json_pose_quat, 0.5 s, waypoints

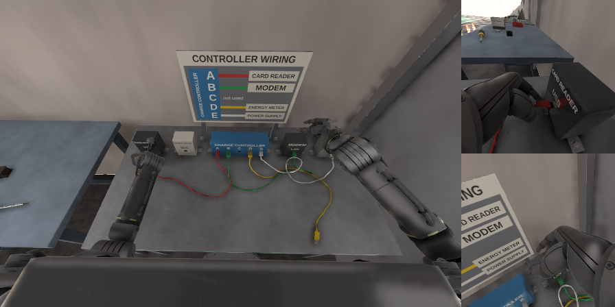R 520 -237 265, 59 61 -53, 72 -69 0, 18, tips 13 18 105, 12 61 105, 5 36 62, -9 34 55, -18 32 50. L 545 389 48, 70 4 -71, 12 -99 7, 5, tips 13 -26 104, 13 -49 106, 5 -38 53, -9 -36 47, -18 -35 43. Base. Camera 125 1 664, 57 1 -82, 2 -100 0
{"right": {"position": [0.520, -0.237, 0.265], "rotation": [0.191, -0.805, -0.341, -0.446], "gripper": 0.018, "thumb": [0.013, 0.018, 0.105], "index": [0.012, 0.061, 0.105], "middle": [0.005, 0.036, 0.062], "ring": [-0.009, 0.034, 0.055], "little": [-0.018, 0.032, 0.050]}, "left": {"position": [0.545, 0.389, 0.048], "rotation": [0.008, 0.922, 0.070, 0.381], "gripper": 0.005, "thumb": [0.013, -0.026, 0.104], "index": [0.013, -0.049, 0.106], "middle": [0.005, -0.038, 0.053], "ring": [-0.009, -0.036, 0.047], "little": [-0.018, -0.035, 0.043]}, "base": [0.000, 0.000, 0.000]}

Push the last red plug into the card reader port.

{"right": {"ring": [-0.009, 0.033, 0.055], "little": [-0.017, 0.033, 0.049]}, "left": {"position": [0.550, 0.386, 0.048], "rotation": [0.016, 0.920, 0.092, 0.382], "gripper": 0.000, "thumb": [0.016, -0.050, 0.094], "index": [0.019, -0.022, 0.093], "middle": [0.005, -0.037, 0.053], "ring": [-0.009, -0.035, 0.047]}}
